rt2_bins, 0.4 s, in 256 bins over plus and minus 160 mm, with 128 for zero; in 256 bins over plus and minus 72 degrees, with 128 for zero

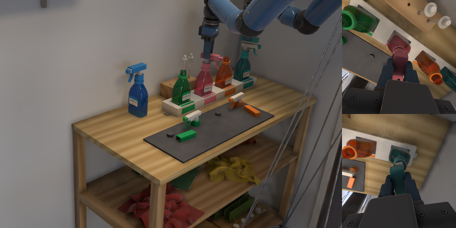R 580 -334 243, 0 0 -100, 40 -92 0, 25. L 585 -57 214, 0 0 -100, 40 -92 0, 25. Base. Camera -514 1377 828, 59 -67 -45, -72 -69 7

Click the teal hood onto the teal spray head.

0 128 128 128 128 128 128 214 129 128 129 128 128 128 214 128 128 128
